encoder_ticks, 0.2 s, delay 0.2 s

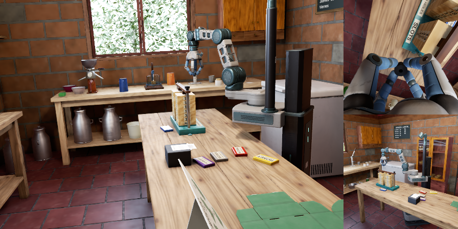R joints -2 22 15 79 -3 86 -39, 599 -118 345, 1 0 -100, 93 38 1, 25, tips 0 -22 156, 22 0 156, 0 22 156, -22 0 156. Torso joints 595. Base. Camera -641 1780 567, 60 -77 -22, -80 -60 -5
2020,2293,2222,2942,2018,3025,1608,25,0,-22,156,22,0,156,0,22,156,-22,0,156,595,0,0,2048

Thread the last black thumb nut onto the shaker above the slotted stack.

2021,2296,2215,2947,2016,3026,1608,10,0,-16,153,7,0,149,0,9,150,-8,0,149,595,74,5,2142
